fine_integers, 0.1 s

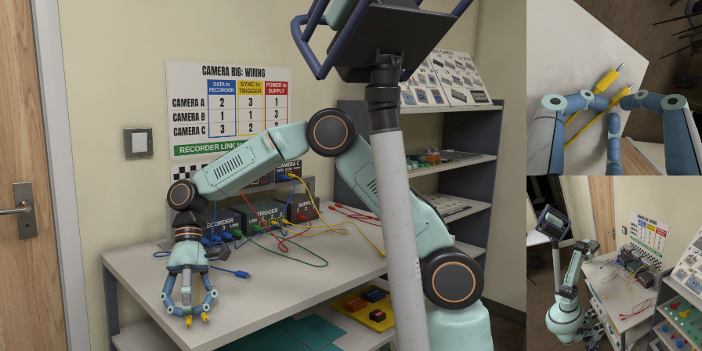R 270 439 858, -47 29 -83, 8 96 28, 18, tips 0 -17 132, 15 8 132, -15 8 133. Base. Camera -403 773 1296, 77 -61 -20, -62 -79 0
27023,43902,85792,-144,-26096,-4029,1815,0,-1674,13153,1473,840,13228,-1542,833,13260,0,0,0

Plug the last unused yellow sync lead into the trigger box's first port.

27029,43942,85561,-146,-26102,-4060,1843,0,-1684,13222,1484,848,13231,-1590,908,13286,-2,-2,-1
